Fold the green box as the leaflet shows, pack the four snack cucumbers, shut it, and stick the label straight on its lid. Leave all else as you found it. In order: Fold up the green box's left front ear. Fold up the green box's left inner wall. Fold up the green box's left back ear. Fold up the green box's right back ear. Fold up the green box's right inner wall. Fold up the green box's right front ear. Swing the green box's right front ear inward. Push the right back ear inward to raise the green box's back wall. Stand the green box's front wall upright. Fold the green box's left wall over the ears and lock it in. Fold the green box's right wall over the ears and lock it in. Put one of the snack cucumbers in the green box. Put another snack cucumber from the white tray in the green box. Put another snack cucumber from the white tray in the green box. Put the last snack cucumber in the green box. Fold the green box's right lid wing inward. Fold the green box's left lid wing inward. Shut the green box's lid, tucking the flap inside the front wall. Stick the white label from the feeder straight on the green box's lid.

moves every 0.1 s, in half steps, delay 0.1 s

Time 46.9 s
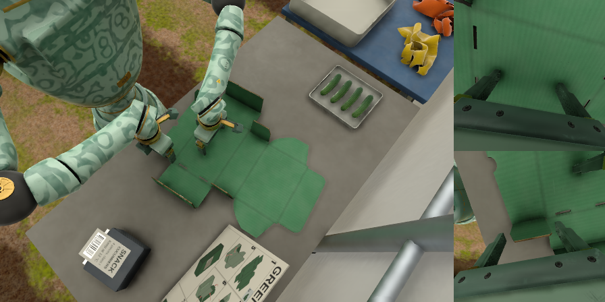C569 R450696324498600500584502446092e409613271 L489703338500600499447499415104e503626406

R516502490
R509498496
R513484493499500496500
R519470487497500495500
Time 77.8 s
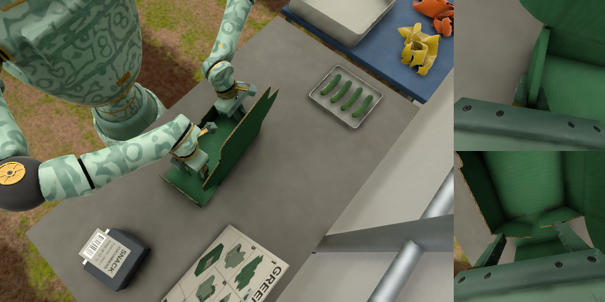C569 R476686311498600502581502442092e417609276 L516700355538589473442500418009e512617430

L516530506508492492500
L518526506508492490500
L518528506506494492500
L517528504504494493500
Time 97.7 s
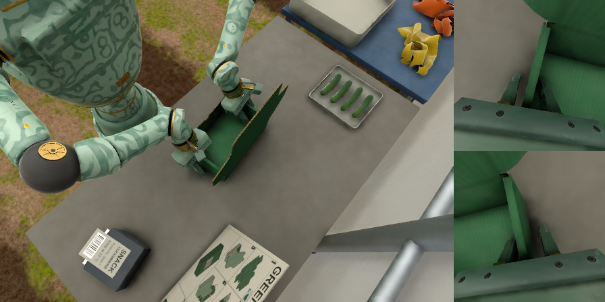C569 R487701314537589473440501420034e426610284 L522701359542589482445509417034e512616431

R505502495
R504496493
hold
hold
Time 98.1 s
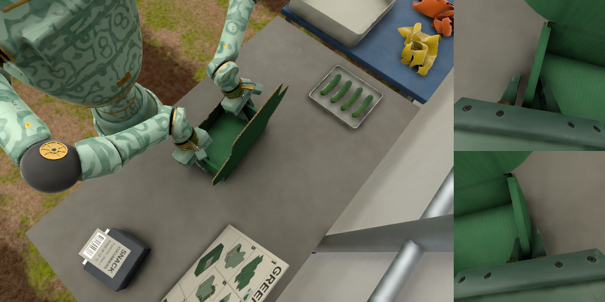C569 R487700314537589473440500420009e427610284 L522701359542589482445509417034e513616431

hold
R506508490
R505518486494504499500
R506522484
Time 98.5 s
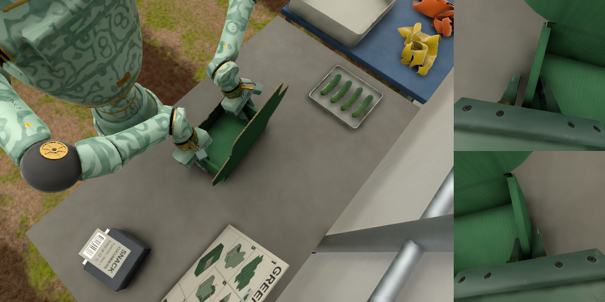C569 R487700314537589473441501420009e427610284 L522701359542589482446509417034e513616431

R506530482492504502500
R506532482
L507524502497500497500
R506532482
hold
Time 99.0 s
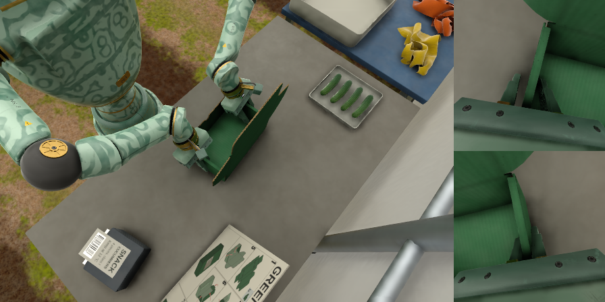C569 R488700314537589472441500420009e427611285 L522701359542589482446509417034e512616430

R506532482492506502525
R503532479489508505500
R503532477487508507500
R503528477487508505500
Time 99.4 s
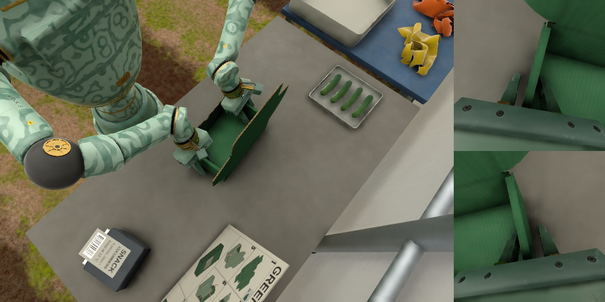C569 R487701313534589469439495421034e428611286 L522701359542589482446509416034e512616430

R503528477487508505500
R503528479
R506528482492504500500
hold
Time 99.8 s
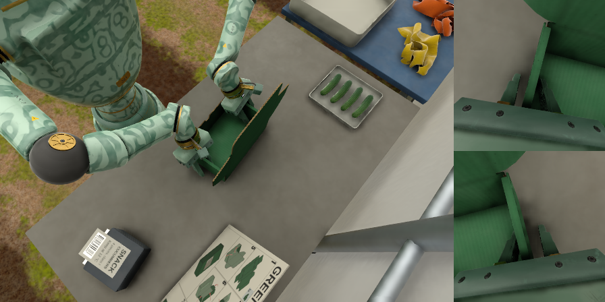C569 R486701312530588464437490423034e430611288 L522701359542589482446509416034e512616430

hold
R510508489499500496504 L505500503492504500500
R509486496504496493500 L501474504488506503500
R501456506508494490500e480466478 L493446506489506507500
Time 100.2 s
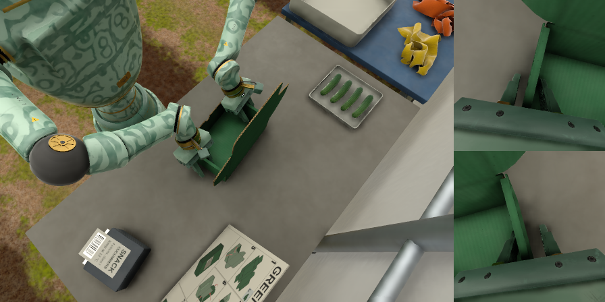C569 R487700312531589467438493422038e428610286 L522699360540589479444505417034e513615434

R491428521513492493500e475448475 L479424505495506514500
R486424520516496508500e479444482 L477422508507504521500
R482432513519498520500e480446486 L485432514516504525500
R467442502518500522500 L502450533517514518500
